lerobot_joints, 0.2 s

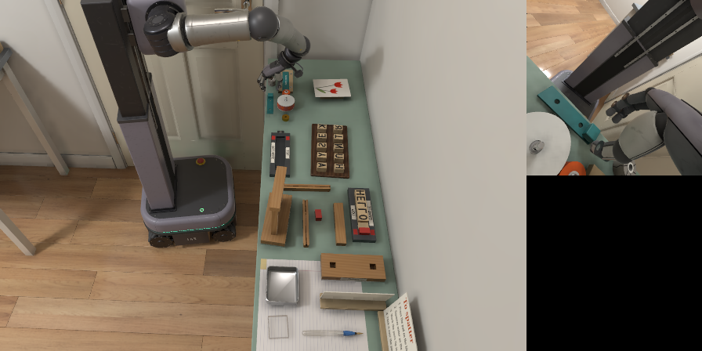R joints 103 13 39 84 -30 -69 -137, 394 -39 48, 0 0 -100, -99 15 1, 37, tips 13 14 105, 20 64 105, 5 64 105, -8 34 55. Torso joints 803. Base. Camera 234 -1249 1075, 7 61 -79, 99 -11 0
{"j1.pos": 103.5, "j2.pos": 12.8, "j3.pos": 39.0, "j4.pos": 83.8, "j5.pos": -29.8, "j6.pos": -69.3, "j7.pos": -136.6, "grip.pos": 46, "thumb_x.pos": 12.5, "thumb_y.pos": 14.0, "thumb_z.pos": 104.6, "index_x.pos": 19.7, "index_y.pos": 63.9, "index_z.pos": 105.4, "middle_x.pos": 5.1, "middle_y.pos": 63.7, "middle_z.pos": 105.4, "ring_x.pos": -8.0, "ring_y.pos": 33.8, "ring_z.pos": 55.5, "t1.pos": 802.6, "forward.pos": 0.0, "left.pos": 0.0, "turn_left.pos": 0.0}

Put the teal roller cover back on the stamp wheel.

{"j1.pos": 101.7, "j2.pos": 12.3, "j3.pos": 38.7, "j4.pos": 82.6, "j5.pos": -30.2, "j6.pos": -68.4, "j7.pos": -137.2, "grip.pos": 46, "thumb_x.pos": 12.7, "thumb_y.pos": 14.1, "thumb_z.pos": 104.6, "index_x.pos": 19.7, "index_y.pos": 63.8, "index_z.pos": 105.4, "middle_x.pos": 5.0, "middle_y.pos": 63.8, "middle_z.pos": 105.3, "ring_x.pos": -8.0, "ring_y.pos": 33.8, "ring_z.pos": 55.6, "t1.pos": 802.6, "forward.pos": -0.1, "left.pos": 0.1, "turn_left.pos": 0.0}
